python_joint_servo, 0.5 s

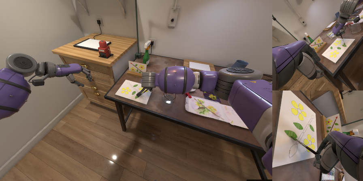R joints 99 44 -92 99 27 -75 47, 587 -238 64, 5 -51 -86, 98 18 -5, 0, tips 18 37 106, 19 54 108, 6 45 63, -10 43 56. L joints 83 38 -39 80 89 -66 -39, 619 131 190, 13 -25 -96, -45 85 -28, 32, tips 15 -23 124, 21 -70 126, 4 -70 125, -13 -71 122. Torso joints 392. Base. Camera 176 -22 522, 66 -19 -72, -28 -96 0
right.servo_j([1.729, 0.772, -1.603, 1.727, 0.474, -1.310, 0.818])
right.gripper.move(0.000)
right.move_thumb(0.018, 0.037, 0.106)
right.move_index(0.019, 0.054, 0.108)
right.move_middle(0.006, 0.045, 0.063)
right.move_ring(-0.010, 0.043, 0.056)
left.servo_j([1.457, 0.655, -0.684, 1.401, 1.553, -1.146, -0.687])
left.gripper.move(0.032)
left.move_thumb(0.015, -0.023, 0.124)
left.move_index(0.021, -0.070, 0.126)
left.move_middle(0.004, -0.070, 0.125)
left.move_ring(-0.013, -0.071, 0.122)
torso.move(0.392)
base.move(0.000, 0.000, 0.000)

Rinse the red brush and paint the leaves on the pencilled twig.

right.servo_j([1.741, 0.809, -1.583, 1.734, 0.497, -1.296, 0.779])
right.move_thumb(0.019, 0.048, 0.101)
right.move_index(0.022, 0.041, 0.097)
left.servo_j([1.457, 0.655, -0.685, 1.402, 1.551, -1.146, -0.685])
left.move_thumb(0.015, -0.024, 0.124)
